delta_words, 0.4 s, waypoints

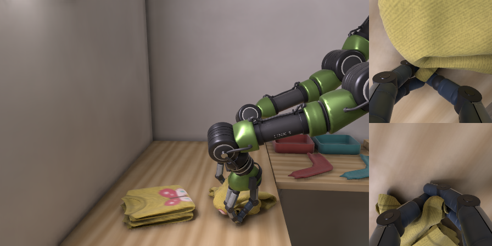R 129 449 1016, -2 100 5, 89 0 46, 0, tips 0 -2 145, 12 -1 146, -12 7 147. L 140 447 810, -5 99 12, 93 0 36, 0, tips 0 -4 142, 12 -13 150, -12 -14 142. Base. Camera 467, -1 23 97, 100 3 0

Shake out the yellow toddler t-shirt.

R up 10 away 6 ccw 1 open 1t500528480i500479487m500475487 L up 9 near 6 tipaway 1 ccw 1 tipleft 2 open 1t500478484i500536481m500502500
